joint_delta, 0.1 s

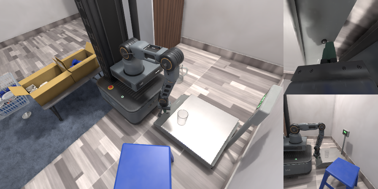R joints -3 75 118 152 17 -91, 337 39 94, 0 14 -99, -87 -49 -7, 0. Torso joints 8. Camera 742 -488 1044, -53 41 -74, 70 70 -11

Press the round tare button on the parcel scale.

R490508493504502506500
